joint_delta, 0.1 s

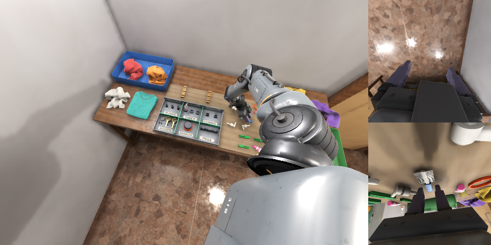R joints 36 62 -123 49 -50 21 -94, 9 -673 35, -65 -1 -76, 3 -100 0, 29. L joints -17 9 12 118 43 -107 39, 300 400 179, 0 0 -100, 100 0 0, 94. Torso joints 619. Base. Camera 190 -53 930, 21 -38 -90, -87 -48 0

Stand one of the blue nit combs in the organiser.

R490488500483507508503500 B500500500
